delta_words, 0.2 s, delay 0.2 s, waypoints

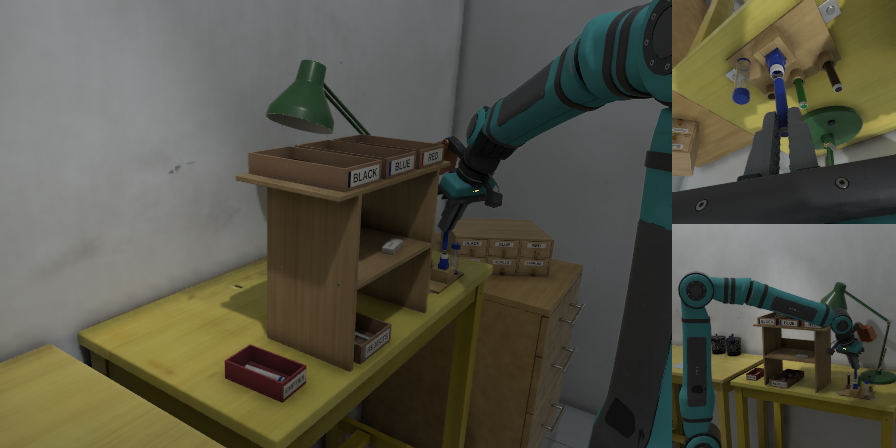R 246 319 1082, -23 90 36, -84 0 -54, 10. Camera 451, 1 29 96, 100 -4 0

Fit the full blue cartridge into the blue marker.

R right 1 down 9 near 1 tipaway 0 close 3
